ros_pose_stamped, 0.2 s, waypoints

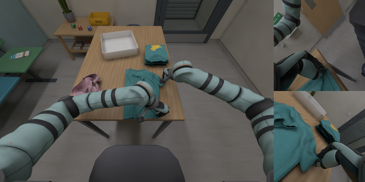R 539 -165 833, 0 0 -100, 100 8 0, 0, tips 13 33 105, 18 42 105, 3 40 106. L 326 -108 833, 0 1 -100, 0 100 1, 0, tips 12 -31 105, 18 -41 105, 3 -38 105. Base. Head 0 48. Camera 155 0 1318, 54 0 -84, 0 -100 0
right_pose: {position: {x: 0.5393, y: -0.1647, z: 0.8331}, orientation: {x: 0.677, y: 0.736, z: 0.001, w: 0.001}}
right_gripper: {position: 0.0000}
right_thumb: {thumb_x: 0.0130, thumb_y: 0.0327, thumb_z: 0.1053}
right_index: {index_x: 0.0180, index_y: 0.0419, index_z: 0.1054}
right_middle: {middle_x: 0.0030, middle_y: 0.0397, middle_z: 0.1058}
left_pose: {position: {x: 0.3263, y: -0.1079, z: 0.8335}, orientation: {x: 0.002, y: 1.000, z: 0.004, w: 0.000}}
left_gripper: {position: 0.0000}
left_thumb: {thumb_x: 0.0124, thumb_y: -0.0306, thumb_z: 0.1048}
left_index: {index_x: 0.0180, index_y: -0.0413, index_z: 0.1049}
left_middle: {middle_x: 0.0029, middle_y: -0.0383, middle_z: 0.1054}
base: {forward: 0.0000, left: 0.0000, turn_left: 0.000}
head: {pan: 0.001, tilt: 0.836}

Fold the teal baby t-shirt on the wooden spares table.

right_pose: {position: {x: 0.5389, y: -0.1651, z: 0.8305}, orientation: {x: 0.676, y: 0.737, z: 0.000, w: 0.001}}
right_thumb: {thumb_x: 0.0183, thumb_y: 0.0703, thumb_z: 0.0828}
right_index: {index_x: 0.0147, index_y: 0.0173, index_z: 0.0905}
right_middle: {middle_x: 0.0050, middle_y: 0.0257, middle_z: 0.0978}
left_pose: {position: {x: 0.3266, y: -0.1084, z: 0.8316}, orientation: {x: 0.002, y: 1.000, z: 0.004, w: 0.000}}
left_thumb: {thumb_x: 0.0182, thumb_y: -0.0670, thumb_z: 0.0832}
left_index: {index_x: 0.0150, index_y: -0.0194, index_z: 0.0920}
left_middle: {middle_x: 0.0049, middle_y: -0.0261, middle_z: 0.0971}
base: {forward: 0.0007, left: 0.0008, turn_left: 0.000}
